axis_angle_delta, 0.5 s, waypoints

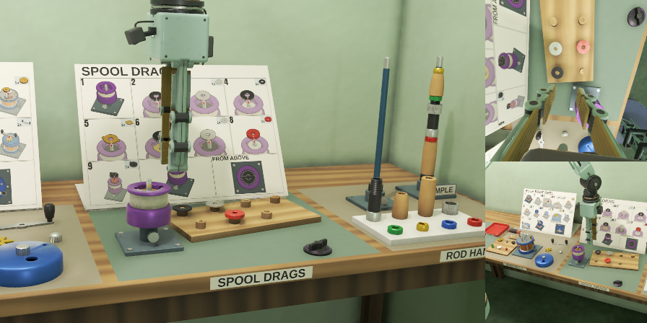R 605 -500 916, -1 1 -100, -100 3 1, 47. Camera -459 -206 1170, 90 -36 -23, -36 -93 4

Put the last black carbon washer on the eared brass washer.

position: 2.8 -2.4 -6.2; rotation: -0.53 -0.51 -0.68 1.3
